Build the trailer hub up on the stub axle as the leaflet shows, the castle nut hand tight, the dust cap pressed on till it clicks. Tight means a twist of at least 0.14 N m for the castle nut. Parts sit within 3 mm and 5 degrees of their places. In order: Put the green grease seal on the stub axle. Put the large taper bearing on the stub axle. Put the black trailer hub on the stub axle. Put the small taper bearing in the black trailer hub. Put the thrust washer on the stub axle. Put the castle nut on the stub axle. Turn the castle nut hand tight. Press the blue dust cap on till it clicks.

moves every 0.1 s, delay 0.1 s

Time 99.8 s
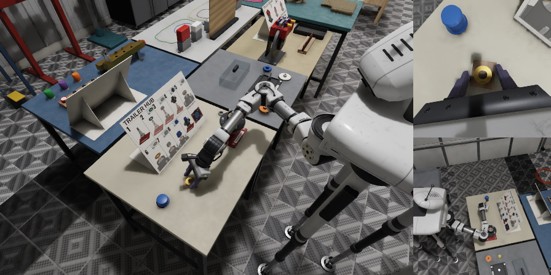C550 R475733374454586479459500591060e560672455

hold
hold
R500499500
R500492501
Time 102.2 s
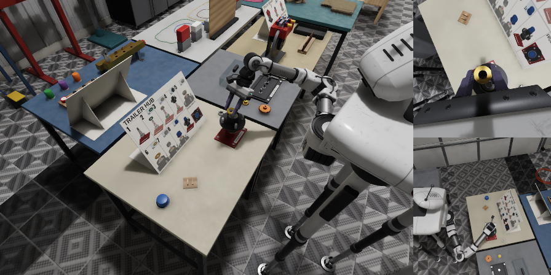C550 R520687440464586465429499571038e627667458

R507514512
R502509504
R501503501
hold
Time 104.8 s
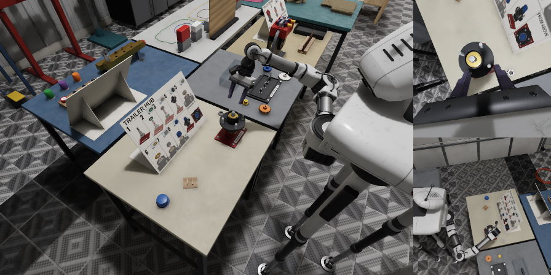C550 R526687460475592470423500564054e626664458

R481532540514493489500
R481539539515494490500
R483545536514494491500
R485547532513494492500
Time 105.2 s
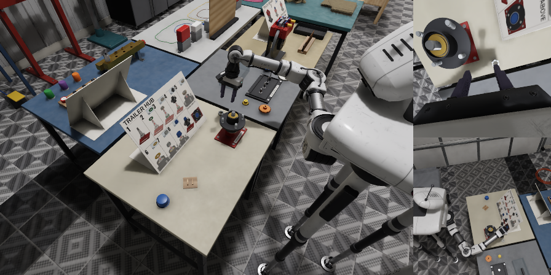C550 R519701477492599487417500556051e612660462

R488545524510496494500
R492541516507497497500
R496532508
R498522503502499500500
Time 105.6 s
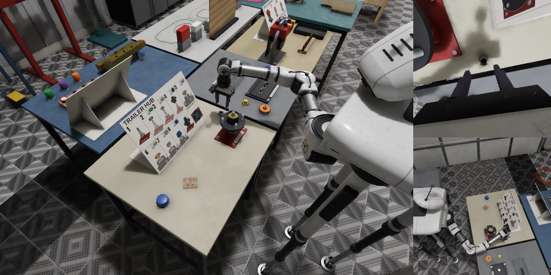C550 R514719486500600499414500551051e603664463

R499511501
hold
hold
hold
R500508500
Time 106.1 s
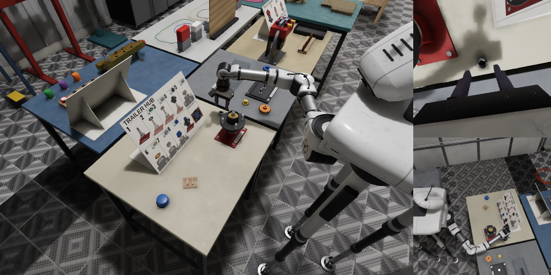C550 R514723486500600500414500551051e602666463

R500517500
R500525500
R499527501
R500525500
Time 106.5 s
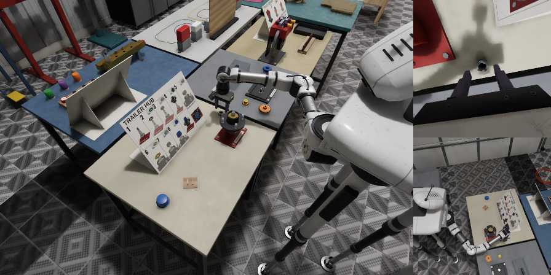C550 R514730486500600500414500551051e602669463

R500519500
R500510500
hold
hold
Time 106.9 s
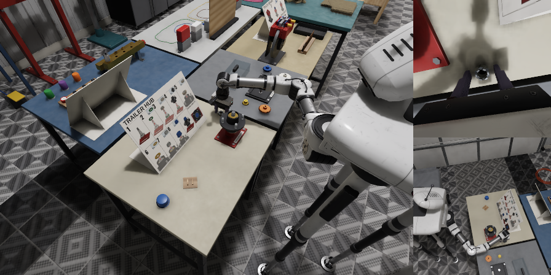C550 R514737486500600500414500551051e602673463

R500502500
R500501500500501500470
hold
hold
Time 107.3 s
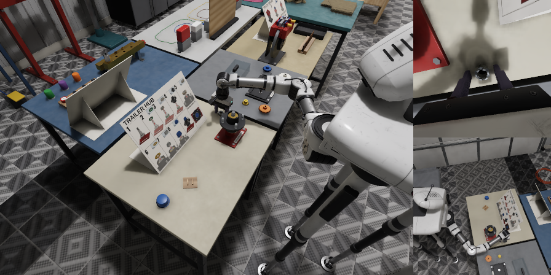C550 R514737486500600500414500551051e602673463

hold
hold
hold
hold
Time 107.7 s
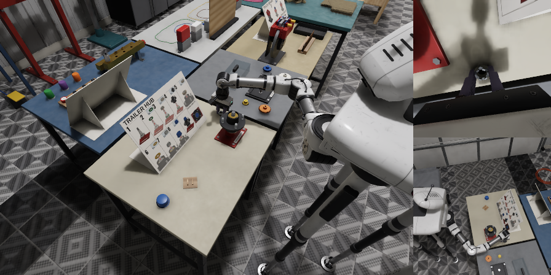C550 R514737486500600500414500551028e602673463

hold
R500499500500499500492
R500492500
R500482499
R501468497500498500500
R502457494500496500500
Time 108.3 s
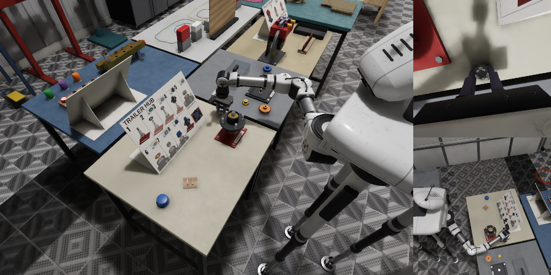C550 R514734486500600500414500551028e602671463

R503449489500492500500e504479500
R504446483500488500500e505476499
R507447476500482500500e508475498
R509451469500477499500
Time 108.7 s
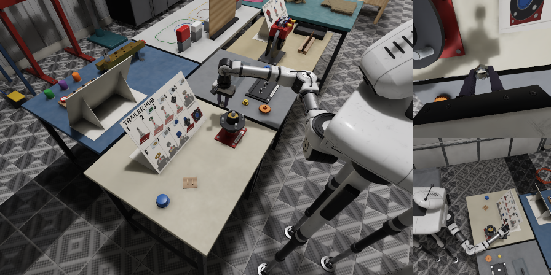C550 R515713481500600500409499541028e604661463

R510453464500473499500e513466494
R511458460499471499500e513466493
R511466460499471500500e512474493
R511476462499472500500e512475492
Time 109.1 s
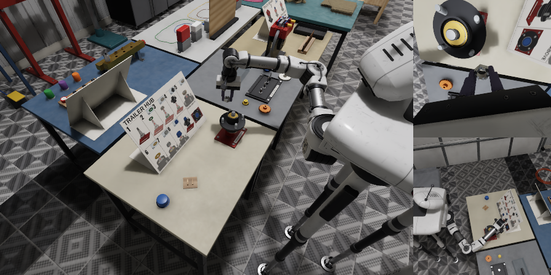C550 R519693467500600501400500504028e609649461

R509489468499476499500e510482494
R507499475499481499500e506493497
R504509484499488500500e504504500
R502513492500494500500e503509502
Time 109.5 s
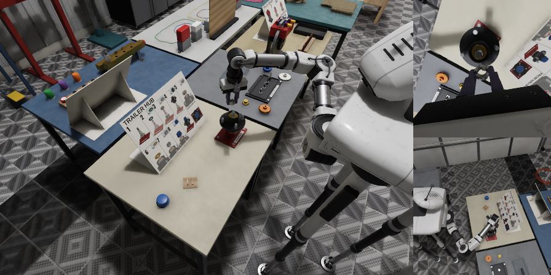C550 R524687453500600500405500470028e613642458

R501510498e501507502
Re500500500
R500500500
hold
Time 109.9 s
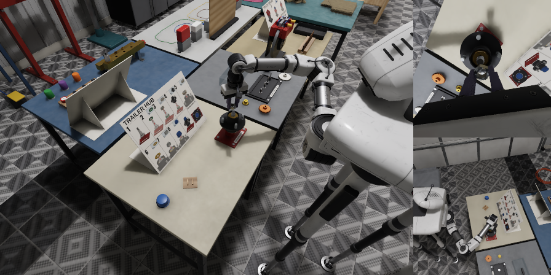C550 R524691451500600500407500465028e614644459

R500500499
R501504496
R503507493
R504509493
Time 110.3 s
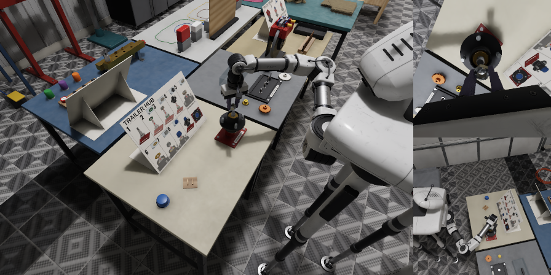C550 R524691451500600500406500465028e614644459

R503509494
R501509496
R500510498
R500511500
